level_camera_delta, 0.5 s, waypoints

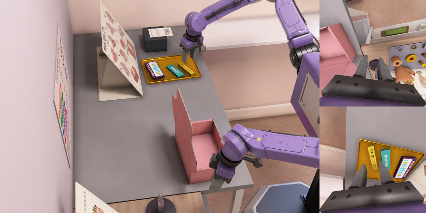R 127 1100 1524, -10 98 14, -82 0 -58, 36. L 170 1041 777, -23 97 4, -22 -1 -98, 30. Camera 1186, 0 68 74, 100 0 0

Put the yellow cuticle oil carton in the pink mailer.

R494565508500500500500 L500500500
